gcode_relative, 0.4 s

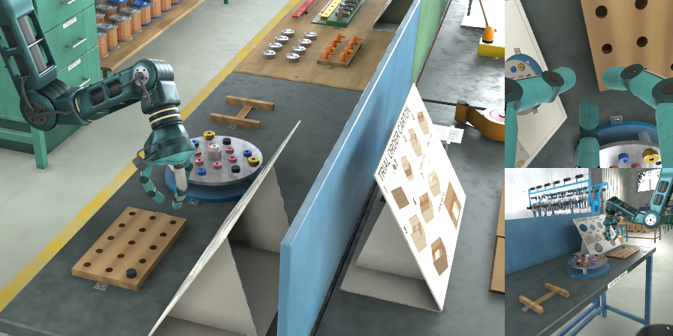R 315 -312 117, 0 0 -100, -4 100 0, 28, tips 0 -22 152, 19 11 153, -20 11 152. Base. Camera -132 -1537 940, 39 77 -50, 89 -45 1

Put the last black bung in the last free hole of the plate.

G91 G1 X-74.0 Y-50.2 Z-9.8 A-0.2 B0.0 C-5.0 S28.7
